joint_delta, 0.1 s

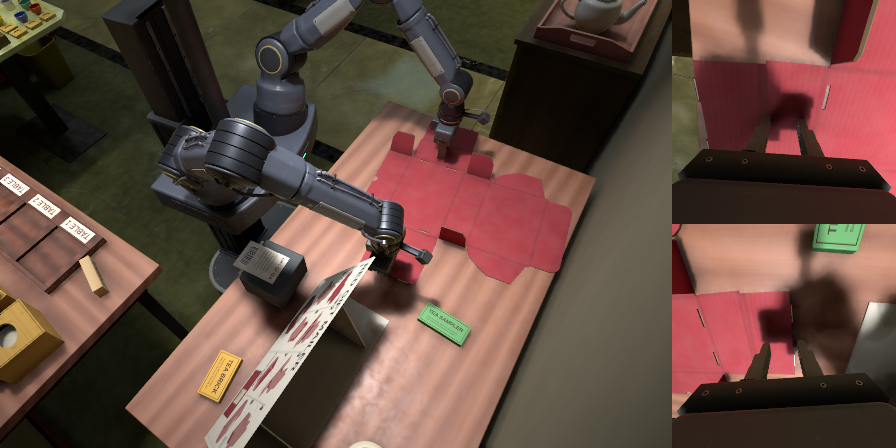R joints 3 49 7 89 -24 45 19, 525 -155 43, 0 14 -99, 1 -99 -14, 38. L joints 1 49 -13 88 -15 41 2, 523 279 15, 0 0 -100, 1 -100 0, 38. Torso joints 498. Base. Camera 688 -624 955, -30 47 -83, 89 44 -7

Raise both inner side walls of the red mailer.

R512524500498499473492500 L503506501500502495499501 B500500500
